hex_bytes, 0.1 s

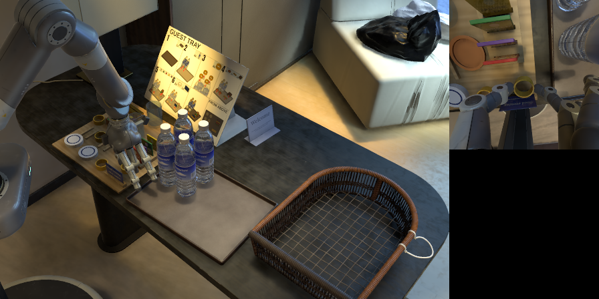R -296 1113 1186, 2 100 -1, 64 -2 -77, 37, tips 0 -32 176, 30 116 164, 0 29 178, -30 115 165. Base. Camera 1934, 1 66 75, 100 -2 0

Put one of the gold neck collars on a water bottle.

80280B6CB800800800DA28008008008007F4809800800800800800800800800800
